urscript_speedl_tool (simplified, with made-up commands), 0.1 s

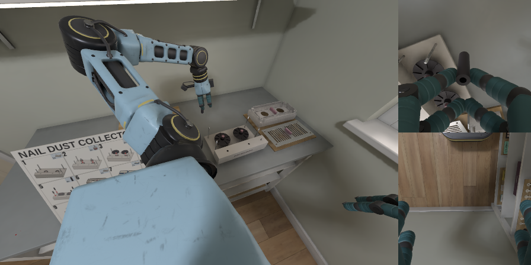R 349 304 8, 0 100 0, -30 0 95, 112, tips 19 -66 131, 19 66 131, -19 66 131, -19 -66 131. L 35 397 523, 21 98 0, 1 0 100, 8, tips 19 10 131, 19 -14 131, -19 -5 130, -19 6 130. Base. Head 72 49. Camera 579, 0 75 66, 100 0 0

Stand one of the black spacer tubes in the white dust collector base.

right: speedl(in_tool([0.000, 0.000, 0.000, 0.00, 0.00, 0.00]), a=5)
right: rq_move(0)
right: set_thumb([0.000, 0.000, 0.000])
right: set_index([0.000, 0.000, 0.000])
right: set_middle([0.000, 0.000, 0.000])
right: set_ring([0.000, 0.000, 0.000])
left: speedl(in_tool([-0.071, -0.131, 0.061, 0.05, 0.00, 0.33]), a=5)
left: rq_move(255)
left: set_thumb([0.000, 0.000, 0.000])
left: set_index([0.000, 0.000, 0.000])
left: set_middle([0.000, 0.000, 0.000])
left: set_ring([0.000, 0.000, 0.000])
set_base([0.000, 0.000, 0.00])
set_head([0.00, 0.00])
